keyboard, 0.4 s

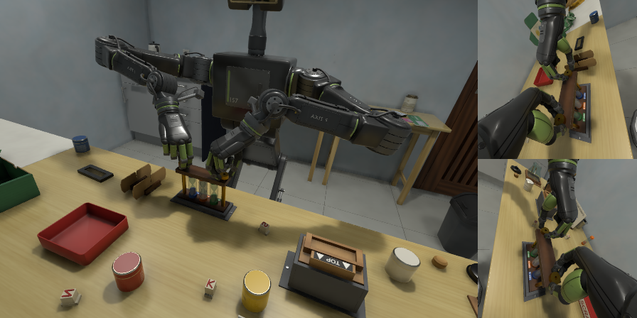R -140 335 583, 0 100 1, 49 1 -87, 17, tips 16 31 124, 23 64 125, 6 63 125, -10 40 62, -21 39 55. L -17 334 531, 0 100 1, 98 0 22, 17, tips 15 -31 124, 24 -62 126, 6 -63 125, -9 -40 61, -21 -40 55. Base. Camera 466, 3 48 88, 100 -7 0

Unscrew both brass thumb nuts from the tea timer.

R> d1 r1 s1 q18 x15 ring 0 1 -3 little -1 0 -2 L> a1 f1 s2 q18 x15 ring 0 -1 -3 little 0 -1 -2
